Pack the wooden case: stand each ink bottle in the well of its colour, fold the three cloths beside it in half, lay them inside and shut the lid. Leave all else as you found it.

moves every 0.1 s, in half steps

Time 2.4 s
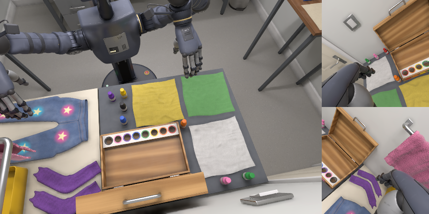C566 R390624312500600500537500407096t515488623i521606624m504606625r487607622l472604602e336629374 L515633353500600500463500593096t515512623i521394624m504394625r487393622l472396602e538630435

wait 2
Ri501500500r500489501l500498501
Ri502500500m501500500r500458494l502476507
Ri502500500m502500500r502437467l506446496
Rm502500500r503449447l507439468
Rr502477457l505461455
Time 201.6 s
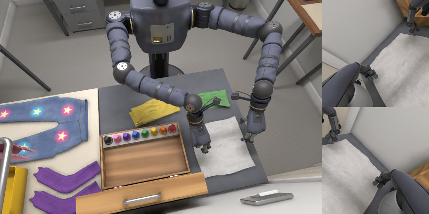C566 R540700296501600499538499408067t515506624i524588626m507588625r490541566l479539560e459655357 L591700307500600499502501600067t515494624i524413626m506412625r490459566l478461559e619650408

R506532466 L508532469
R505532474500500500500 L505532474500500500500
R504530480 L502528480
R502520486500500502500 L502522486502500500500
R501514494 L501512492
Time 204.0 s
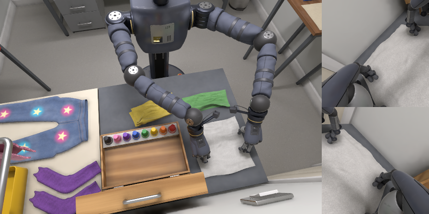C566 R542713289500600499539500408061t515509624i524584626m506586625r490541566l479539560e467663360 L592713300500600500502500600061t515491624i524416626m506414625r490459566l478461559e615656401

Rt500505500i500496500m500495500 Li500505500m500505500
Ri500495500m500495500 Lt500496500i500505500
Rt500505500i500495500m500495500 Lt500496500i500505500m500505500
Ri500495500m500495500 Lt500496500i500505500m500505500
Rt500504500i500495500m500495500 Lt500496500i500505500m500505500
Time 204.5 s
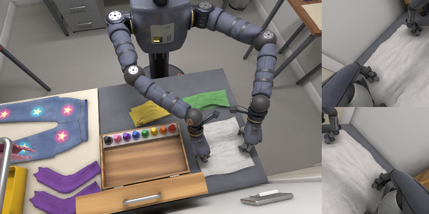C566 R542713289500600499539500408052t515513624i524578626m507581625r490541566l479539560e467663360 L592713300499600500502500600052t515487624i524423626m506417625r490459566l478461559e615656401

Rt500504500i500494500m500495500 Lt500496500i500506500m500505500
Rt500505500i500494500m500495500 Lt500496500i500506500m500505500
Ri500494500m500495500 Lt500496500i500506500m500505500
Rt500505500i500493500m499494500 Lt500495500i500506500m500505500
Rt500505500i500493500m499494500 Lt500495500i500507500m500505500
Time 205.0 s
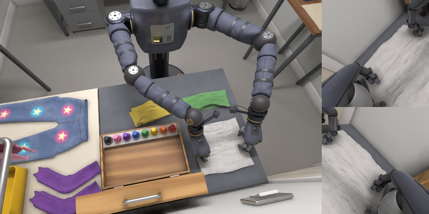C566 R542713289500600499539499408043t515516624i524572626m507576626r490541566l479539560e467663360 L592713300499600500502500600043t515484625i524430626m506421626r490459566l478461559e615656401

Rt501505500i500492499m500494499 Lt500495500i500507500m500506500
Rt501505500i499491499m500494500 Lt500495500i500508499m500506500
R498504502502500500500t500505500i499497499m500495500 Lt500495500i499504499m500506500
Rt500506500m500495500 Lt500495500m500506500
Rt500506500m500494500 Lt500495500m500506500
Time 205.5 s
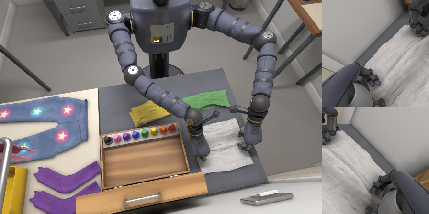C566 R541713289500600500539500408030t515521625i523565625m506567626r490541566l479539560e467663360 L592713300499600500502500600030t515477625i524435626m506429626r490459566l478461559e615656401

R500504498t500507500 Lt500494500m500506500
Rt500508500m500494500 Lt500494500m500507500
Rt500508499m500494499 Lt500494500m500502499
Rt500504499m500494499 Lt500494500
Rm500494500 Lt500494499
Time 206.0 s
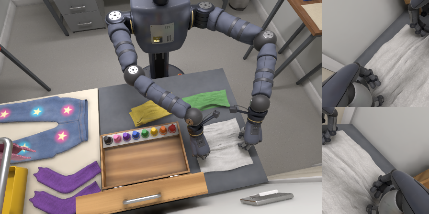C566 R541713289500600500539500408023t514525625i523566625m506560625r490541566l479539560e467663360 L592713300500600500502500600021t515470625i523436626m506433626r490459566l478461559e615656401

Rm500495500 Lt500493499
Rm500495500 Lt500493499
Rm500494500
Rm500494500 Lt499496500
Rm500494500 Lt499497500
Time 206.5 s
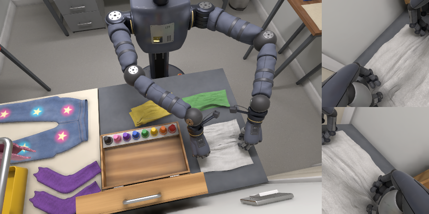C566 R542713289500600500539500408018t515526625i523566625m507552626r490541566l479539560e467663360 L592713300499600500502500600013t516463624i523436626m506433625r490459566l478461559e615656401

Rt501506499i500498500m499497498 L502504500500500498500t499496500
Rt501514497i499493499m499494496r500500498l500500498 Lt499495500
Rt502521494i499490497m499491494r500500497l501500497 Lt499495500
Rt502520493i499489496m499491495 Lt499494500
Ri499493498r500500497l501501497 Lt499494499
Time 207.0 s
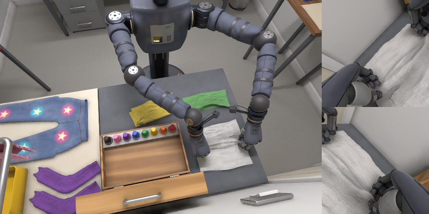C566 R541713289500600500539500408001t516536623i523557623m507548624r490540563l479539557e467664360 L592713300500600500502500600010t516459626i523436626m506433625r490459566l478461559e615656401

Rr500500497 Li500501500
Rl500500498 Lt500490497i500507499m500506499r500500499l501500499
Rt501515495i500496499m499490496r500500497l500500498 Lt501483493i499511497m499510497r500500497l501500497
Rl500500498 Lt502478491i498513496m499512496
Rt501516494m501490495r500501497l500501498 Lt502483492r500500497l501500497
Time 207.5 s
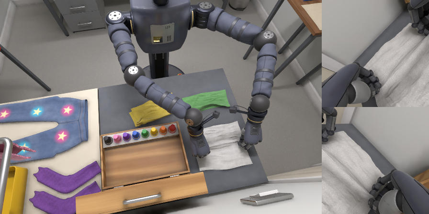C566 R542713289500600500539500408000t517538623i523556624m502547624r490540559l479540554e467663360 L592713300500600500502500600000t515446622i523442624m506440623r490459564l479461557e615656401

Ri499495498l500501498 L500502500t502487494m500505498r500500497l501500498
Rr500501498l500501498 Ll501499498
Lt503488494r500500497l500500498
Rr499501499l500501499 Ll500500498
Lr500499497l500500498
R500500500r499501499 L500500500l500499498
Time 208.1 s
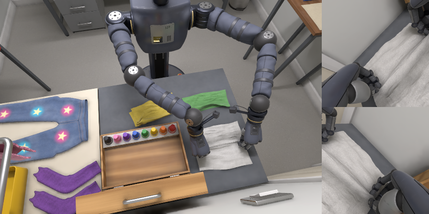C566 R541713289500600500539500408000t517538623i522557624m503546624r490542556l478542551e467663360 L592713300500600500502500600000t514445621i523442625m506440623r490459559l479460553e615656401

Rr500501499 Lr500499498
Li499508497r500499498l500499499
Ll500499499
hold
Lr499499499
Ll500499500
hold
hold
hold
L498500500
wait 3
R500496502 L498496500
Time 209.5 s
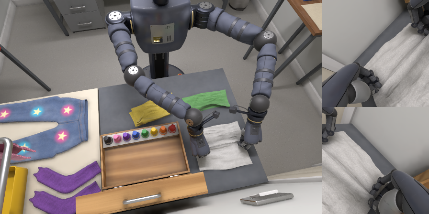C566 R542713289500600500539500408000t517538623i522557624m503546624r490543556l478542551e467663360 L592713300500600500502500600000t515445621i524442624m506440623r489457556l478458551e615656401

R502492502 L498492500
R502488502 L500488500
R500484500 L500486500
R500480500 L500484500
R500480500 L500484500t500508503i500502501m501501502r501503510l501503509
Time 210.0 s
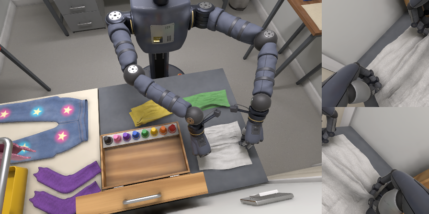C566 R542709289500600500539500408000t517538623i522557624m503546624r490543556l478542551e467662360 L592710300500600500502500600000t515445621i524442625m506440623r489457556l478458551e615655401

R500480502 L500484500
R500480500 L500486500t500510502i500504500m501503501
R500482500 L500488500t500507501i499506500m500505500
R500486500 L500492502i499506500m500505500e500490502
Lm500505500
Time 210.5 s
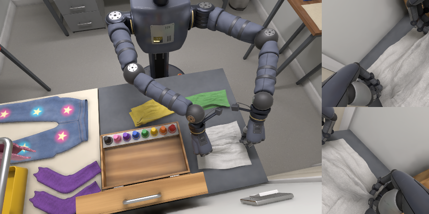C566 R542705289500600500539500408000t517538623i522557624m503546624r490543556l478542551e467660360 L592707300500600500502500600000t514457624i524447626m506445625r490460566l479461560e615653401

hold
Lt501495498i499504498m500502498r500499499l500500498
R500500500 Lt501497499i500501499m500499499
R500498500 Lt501511501i502488502m500488501l500500499
R500496500 L498498498t501526502i502473502m501473502r500500501l500500501
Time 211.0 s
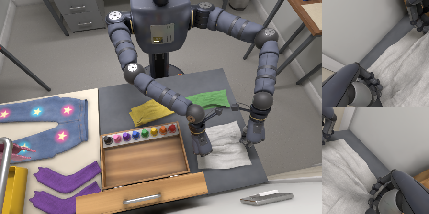C566 R542704289500600500539500408000t517538623i522557624m503546624r490543556l478542551e467659360 L592707300500600500502500600006t515462625i525442627m507440626r490459565l479461558e615653401

R500494502 Lt501531501i502466500m500471500
R500494502 L496500498t500527499i499477498m499479499
R500492500500498500500 L496500498i498488498m499489499
R502492500 L496500498i498496499
R502492500 L496500498
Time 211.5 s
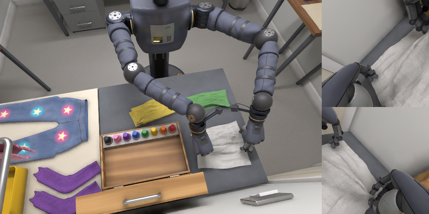C566 R542703289500600500540500408000t517538623i522557624m503546624r490543556l478542551e468659360 L591707299500600500502500600066t515493624i524413625m506412625r490459566l478461559e614653401

R502492502
R500492500 L496500498
R500492500500498500500 L496500498
R500492500 L496502498
R502492500
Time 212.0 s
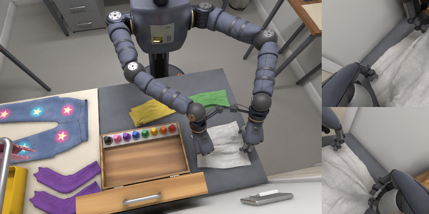C566 R542701289500600500540500409000t517538623i522557624m503546624r490543556l478542551e468658360 L590707299500600500502500600066t515494624i524413625m506412625r490459566l478461559e614653400

R502492502 L500502500
R502492502500498500500
R500492500 L500502500
R500492500 L500502500
R502494502 L500504500
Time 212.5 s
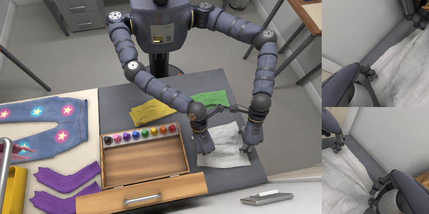C566 R543699290500600500541500409000t517538623i522557624m503546624r490543556l478542551e468657360 L590708299500600500502500600066t515494624i524413625m506412625r490459566l478461559e614653400

R502496502 L500504502
L500504502
R500498500 L500504500
R500498500
hold
hold
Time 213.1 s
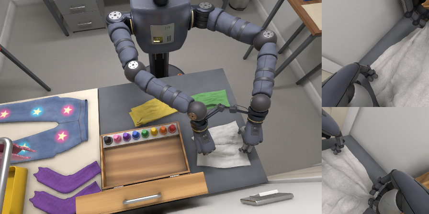C566 R543698290500600500541500409000t517538623i522557624m503546624r490543556l478542551e469656360 L590709299500600500502500600066t515494624i524413625m506412625r490459566l478461559e614654400

L498510502
L496518500
L498520500
L498514500
L498510500
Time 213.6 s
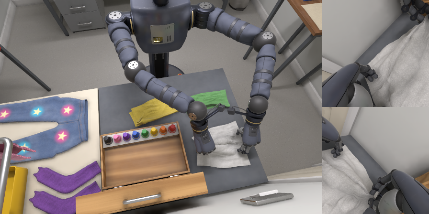C566 R543698290500600500541500409000t517538623i522557624m503546624r490543556l478542551e469656360 L590713299500600500502500600066t515494624i524413625m506412625r490459566l478461559e614655399

L500506500
hold
hold
Lt500494500i500505500m500505500
hold
Lt500494500i500505500
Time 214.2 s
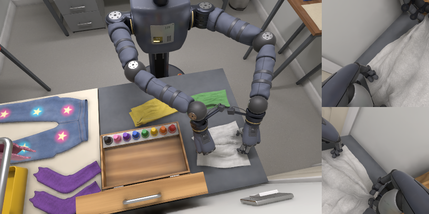C566 R543698290500600500541500409000t517538623i522557624m503546624r490543556l478542551e469656360 L590713298500600500502500600059t515489624i524417625m506414625r490459566l478461559e614656399

Lt500495500i500505500m500505500
Li500505500m500505500
Lt500496500i500505500m500505500
Lt500496500i500505500m500505500
Li500505500m500505500
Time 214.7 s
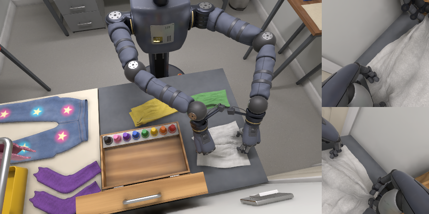C566 R543698290500600500541500409000t517538623i522557624m503546624r490543556l478542551e469657360 L590713298500600500502500600048t515484624i524424625m506417626r490459566l478461559e614656399

Lt500496500i500505500m500505500
Lt500496500i500505500m500505500
Lt500496500i500505500m500505500
Lt500496500i500505500m500506500
Lt500496500i500505500
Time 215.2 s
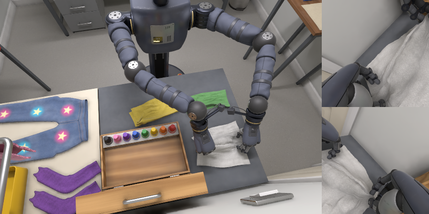C566 R543698290500600500541500409000t517538623i522557624m503546624r490543556l478542551e469657360 L590713298500600500502500600037t515479624i524432625m506421626r490459566l478461559e614655399

L500504502t500496500i500505500m500506500
Lt500496500i500505500m500506500
Lt499496500i500505500
L500504502t499495500i500506500m500501499
Lt500495500i500506500
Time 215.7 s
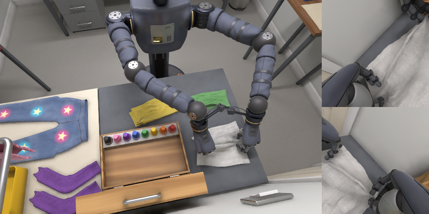C566 R543698290500600500541500409000t517538623i522557624m503546624r490543556l478542551e469656360 L590713298500600500502500600027t515474625i524438626m506424626r490459566l478461559e614656399

Lt500495500i500506500
Lt500495500i500502499
Lt500495500
Lt500495500
Lt500494499
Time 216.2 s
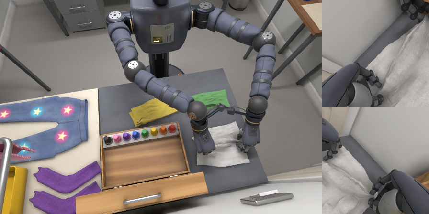C566 R543698290500600500541500409000t517538623i522557624m503546624r490543556l478542551e469657360 L590713299500600500502500600020t515468625i524441625m506424625r490459566l478461559e614655399

Lt500494499
Lt500494499
Li500502500m500502500
Lt501487496i499506499m500506499r500500498l501500498
Lt502479492i498510497m500510498r500500497
Lt502479491i498509496m500510497l501500497
Lt502486494i499508497r500500497
